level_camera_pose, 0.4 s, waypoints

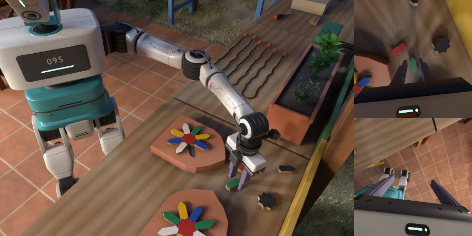R -532 465 495, 0 100 0, -92 0 -39, 128. L 209 775 505, 0 100 0, 48 0 -88, 40. Base. Camera 1620, 1 70 72, 100 -1 0
R367616374500600500408500461128 L552694376500600500548500412040 B500500500

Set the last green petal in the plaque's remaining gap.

L552695376500600500548500412014
